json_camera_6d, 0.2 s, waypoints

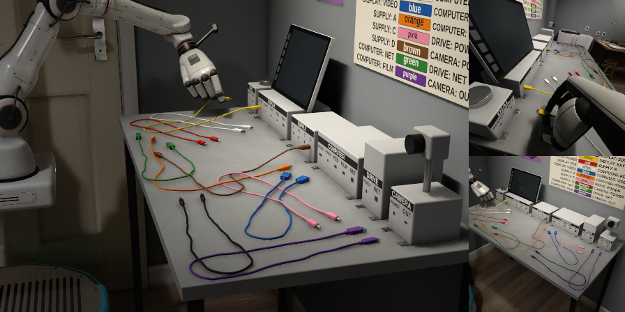R -36 -170 2111, 44 83 34, 14 31 -94, 0, tips 25 52 154, 26 80 156, 9 65 88, -14 62 78, -32 60 71. Base. Camera 1327, -1 -95 -31
{"arm": {"position": [-0.036, -0.170, 2.111], "rotation": [0.886, -0.464, -0.019, 0.142, 0.308, -0.941], "gripper": 0.000, "thumb": [0.025, 0.052, 0.154], "index": [0.026, 0.080, 0.156], "middle": [0.009, 0.065, 0.088], "ring": [-0.014, 0.062, 0.078], "little": [-0.032, 0.060, 0.071]}, "base": [0.000, 0.000, 0.000]}

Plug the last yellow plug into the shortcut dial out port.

{"arm": {"position": [0.001, -0.164, 2.121], "rotation": [0.902, -0.430, -0.035, 0.109, 0.306, -0.946], "gripper": 0.000, "thumb": [0.027, 0.062, 0.150], "index": [0.027, 0.071, 0.151], "middle": [0.009, 0.065, 0.088], "ring": [-0.014, 0.062, 0.079], "little": [-0.032, 0.060, 0.071]}, "base": [0.000, 0.000, 0.000]}
